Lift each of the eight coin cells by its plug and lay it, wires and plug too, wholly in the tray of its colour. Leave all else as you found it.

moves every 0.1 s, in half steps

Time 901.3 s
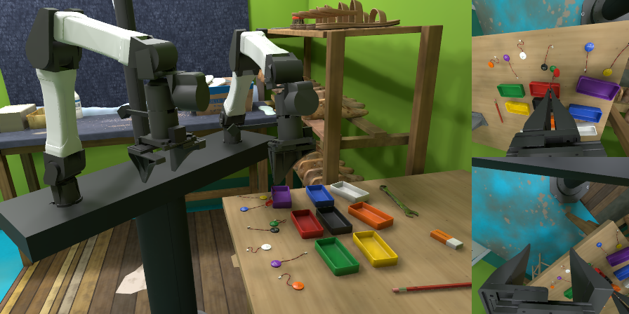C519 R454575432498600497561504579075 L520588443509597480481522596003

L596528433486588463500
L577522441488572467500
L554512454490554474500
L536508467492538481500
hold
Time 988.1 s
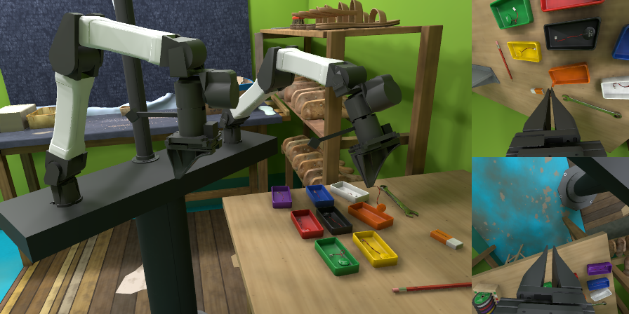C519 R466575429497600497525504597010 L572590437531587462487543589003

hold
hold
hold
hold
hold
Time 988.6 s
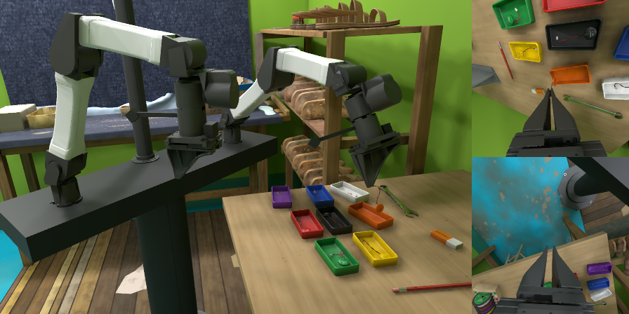C519 R466575429497600497525504597010 L572590436531587462487544589003

hold
hold
L504528482
L502546478498498503500
L501564480500498503500
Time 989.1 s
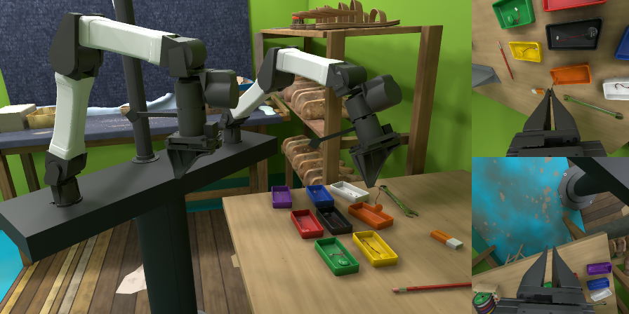C519 R466575429497600497525504597010 L572590436531587461487544589003

L499572489503498505500
L493542502503500502500
L488514518503504502500
L477542551515504510500
L472572575526504518500
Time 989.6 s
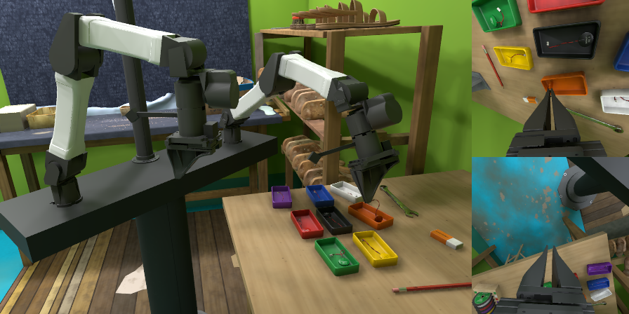C519 R466575429497600497525504597010 L570601438528590466485539591003

L483566563525504517500
L500554546522502515500
L512546530518500509500
L515548520517500508500
L508544519
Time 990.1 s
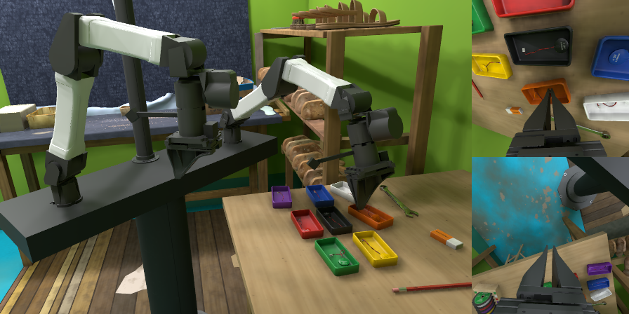C519 R466575429497600497525504597010 L570609444522594475483529594003

L501536521513500506510
L499524520510500503507
hold
hold
L504516511
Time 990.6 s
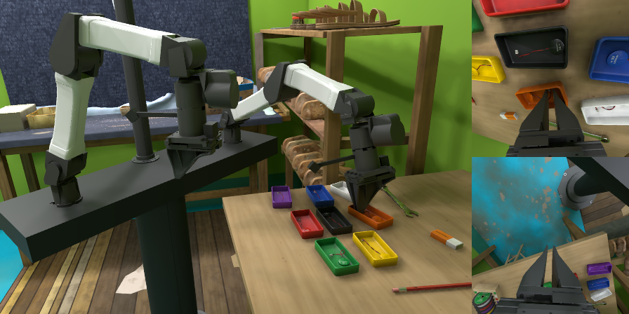C519 R466575429497600497525504597010 L570611445520596479483525595009

hold
hold
hold
hold
hold
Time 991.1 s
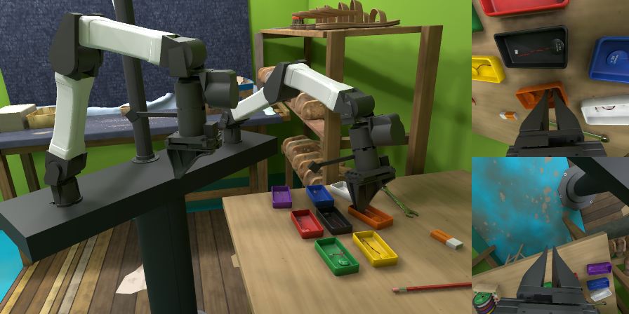C519 R466575429497600497525504597010 L570611445520596479483525595009

hold
hold
hold
hold
hold
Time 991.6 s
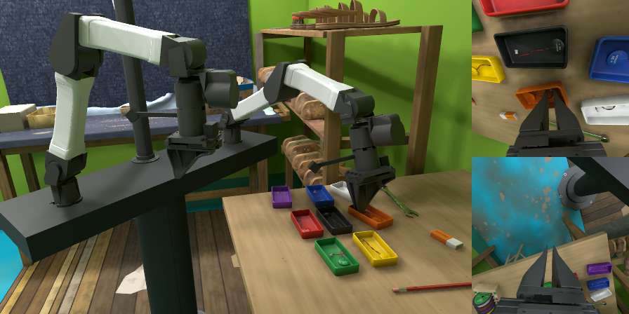C519 R466575429497600497525504597010 L570611445520596479483525595009

hold
hold
L508466506500504497500
L512418504496508492500
L508376516497518488500
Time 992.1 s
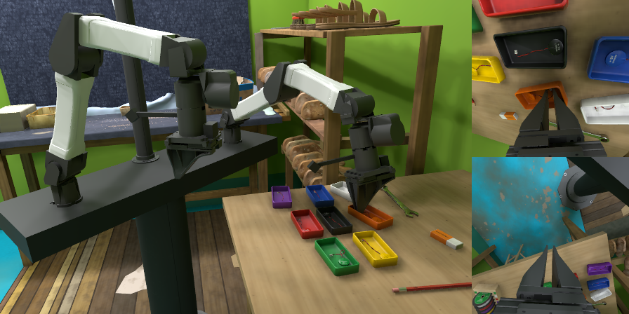C519 R466575429497600497525504597010 L569610446520596479484524596009

L499342527496532482540
L469324542503556480540
L439324551511576480540
L416354548518584484531
L405400542521582489500
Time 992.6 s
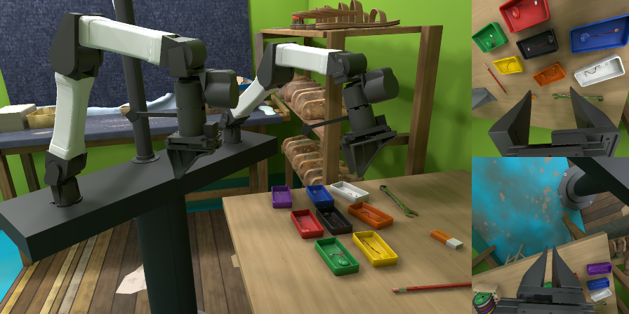C519 R466575429497600497525504597010 L566584450524593473511525596075

L412450530522568495500
L436478523515550497500
L464482520510532497500
hold
hold
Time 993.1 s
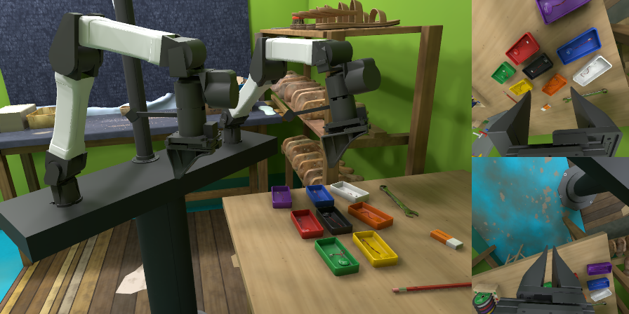C519 R466575429497600497525504597010 L555581453518596477539515591075

L495476506
hold
hold
hold
hold
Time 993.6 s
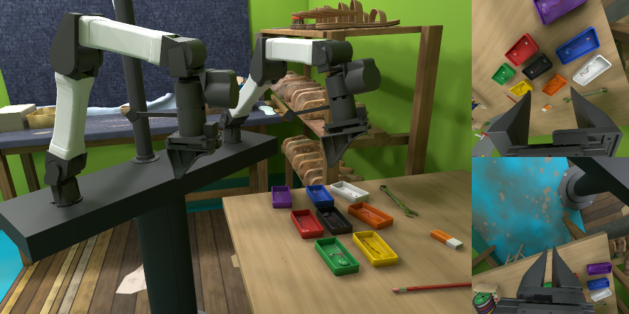C519 R466575429497600497525504597010 L555581453518596477540514590075

hold
hold
hold
hold
hold
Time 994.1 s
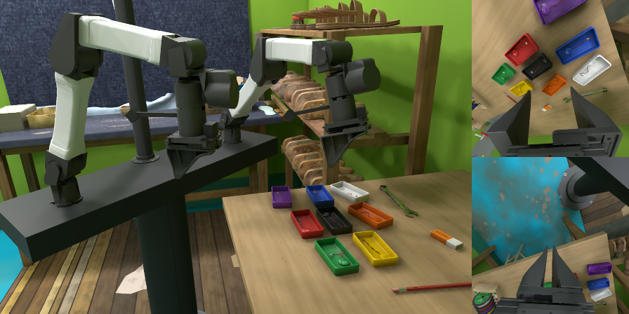C519 R466575429497600497525504597010 L555581453518596477540514590075

done
